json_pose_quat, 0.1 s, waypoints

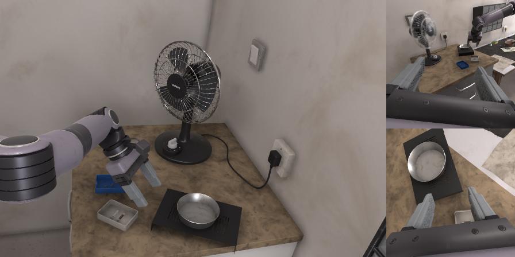R 328 -568 112, 18 -55 -81, -98 -13 -13, 64. L 332 25 269, 28 -96 -7, -92 -25 -31, 94. Camera -234 -912 692, 79 35 -50, 47 -87 13
{"right": {"position": [0.328, -0.568, 0.112], "rotation": [0.150, 0.704, -0.641, 0.266], "gripper": 0.064}, "left": {"position": [0.332, 0.025, 0.269], "rotation": [0.318, 0.511, -0.524, 0.603], "gripper": 0.094}}

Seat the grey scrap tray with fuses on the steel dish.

{"right": {"position": [0.322, -0.514, 0.102], "rotation": [0.153, 0.704, -0.643, 0.260], "gripper": 0.078}, "left": {"position": [0.332, 0.025, 0.270]}}
